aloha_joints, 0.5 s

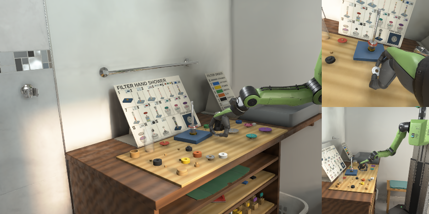R joints -8 29 103 -62 76, 469 -360 32, 29 18 -94, 54 -84 1, 16, tips 17 24 106, 18 66 108, 6 44 67, -10 41 60. Torso joints 771. Base. Camera 646 826 427, 5 -98 -21, -100 -4 -6
[-0.136, 0.501, 1.806, -1.088, 1.333, 0.17, 0.017, 0.024, 0.106, 0.018, 0.066, 0.108, 0.006, 0.044, 0.067, -0.010, 0.041, 0.060, 0.771, 0.000, 0.000, 0.000]

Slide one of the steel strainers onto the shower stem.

[0.075, 0.556, 1.863, -1.437, 1.414, 0.15, 0.016, 0.025, 0.106, 0.018, 0.063, 0.107, 0.006, 0.044, 0.068, -0.010, 0.041, 0.060, 0.771, 0.000, 0.000, 0.000]
